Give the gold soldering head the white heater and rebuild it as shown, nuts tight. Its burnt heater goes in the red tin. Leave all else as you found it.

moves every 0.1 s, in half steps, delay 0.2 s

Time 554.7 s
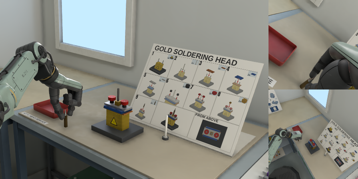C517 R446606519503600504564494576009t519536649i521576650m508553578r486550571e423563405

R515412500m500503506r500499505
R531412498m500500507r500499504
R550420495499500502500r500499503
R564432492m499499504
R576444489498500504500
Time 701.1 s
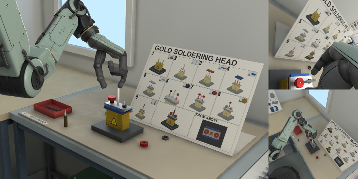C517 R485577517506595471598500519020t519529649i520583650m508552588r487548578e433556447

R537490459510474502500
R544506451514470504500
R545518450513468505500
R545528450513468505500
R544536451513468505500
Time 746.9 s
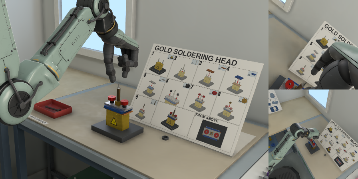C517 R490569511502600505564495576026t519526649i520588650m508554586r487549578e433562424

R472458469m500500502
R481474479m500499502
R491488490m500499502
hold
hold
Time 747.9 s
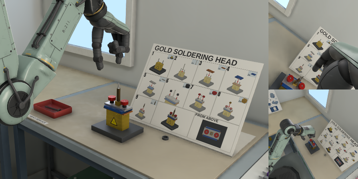C517 R484558503503600504564495576039t519516649i520596650m508552590r487548579e432562423

hold
hold
hold
hold
hold
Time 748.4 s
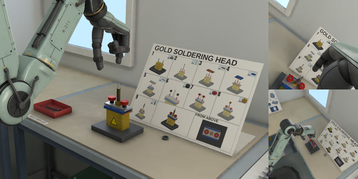C517 R484558503503600504564495576039t519516649i520596650m508552590r487548579e432562423

hold
hold
hold
hold
hold
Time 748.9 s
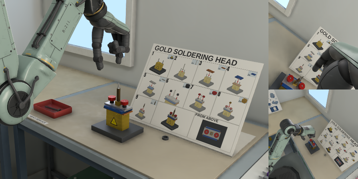C517 R484558503503600504564495576039t519516649i520596650m508552590r487548579e432562423

done
